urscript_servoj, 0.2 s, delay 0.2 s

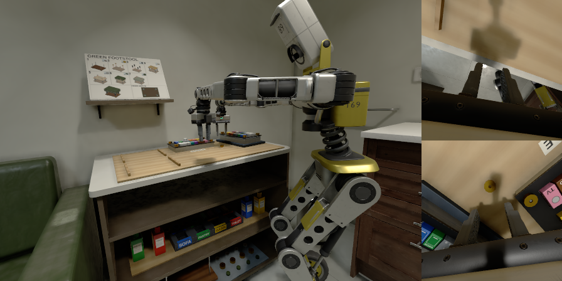R joints 83 60 -82 88 -93 92 -72, 479 -352 893, 0 0 -100, 99 17 0, 43. L joints 93 5 -90 63 -88 92 16, 517 -4 925, 0 1 -100, -67 -74 0, 31. Torso joints 357. Base. Camera 318 870 1075, 19 -97 -18, -98 -18 -4
servoj([1.4517, 1.0454, -1.4334, 1.5397, -1.6296, 1.6019, -1.2514]) # right
rq_move(156) # right
servoj([1.6189, 0.0892, -1.5677, 1.1007, -1.5304, 1.6056, 0.2757]) # left
rq_move(183) # left
set_torso([0.357])
set_base([0.000, 0.000, 0.0000])

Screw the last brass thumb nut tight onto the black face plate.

servoj([1.3917, 1.0154, -1.4452, 1.5839, -1.6655, 1.5442, -1.6043]) # right
servoj([1.6138, 0.0905, -1.5704, 1.1040, -1.5338, 1.5999, 0.2777]) # left
set_torso([0.361])
set_base([0.000, 0.000, 0.0001])
